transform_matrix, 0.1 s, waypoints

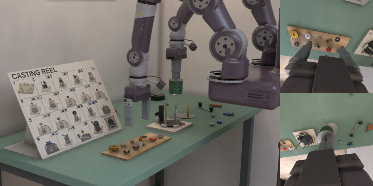R 435 -146 1032, 0 0 -100, 0 -100 0, 4. L 361 252 938, 0 0 -100, 0 -100 0, 94. Base. Camera -470 1462 1348, 55 -81 -21, -83 -56 1
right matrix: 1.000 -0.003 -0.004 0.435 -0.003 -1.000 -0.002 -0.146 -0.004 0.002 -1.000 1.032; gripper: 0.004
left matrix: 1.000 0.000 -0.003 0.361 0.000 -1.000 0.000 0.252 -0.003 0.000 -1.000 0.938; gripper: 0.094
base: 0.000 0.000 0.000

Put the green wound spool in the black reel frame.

right matrix: 1.000 -0.004 -0.009 0.389 -0.004 -1.000 0.000 -0.044 -0.009 0.000 -1.000 1.062; gripper: 0.000
left matrix: 1.000 -0.001 -0.001 0.361 -0.001 -1.000 0.000 0.252 -0.001 0.000 -1.000 0.938
